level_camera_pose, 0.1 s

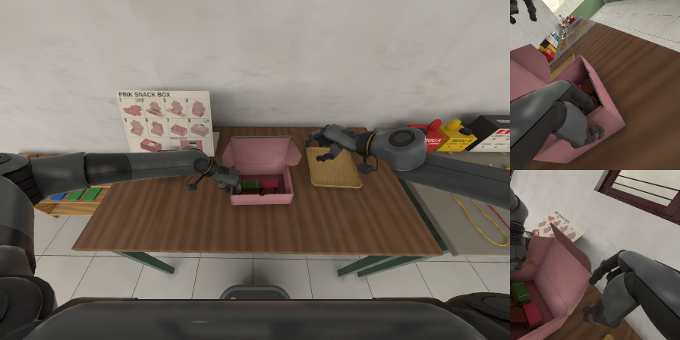R 193 395 397, -34 90 28, -50 -42 76, 23, tips 16 19 123, 26 74 125, 6 44 75, -13 41 67. L -90 594 367, 4 100 2, -100 4 -5, 0, tips 16 -36 124, 24 -57 123, 6 -46 61, -13 -42 57. Base. Head 0 52. Camera 1427, 0 78 62, 100 0 0
R548599349466590528450458576023t500500500i500500500m500500500r500500500 L477648342504600502400504495000t500500500i500500500m500500500r500500500 B500500500 E500500

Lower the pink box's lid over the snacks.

R550602354456588519450458575023 L477653341503600500400503495000t503484495i499509497m500501503r500501500
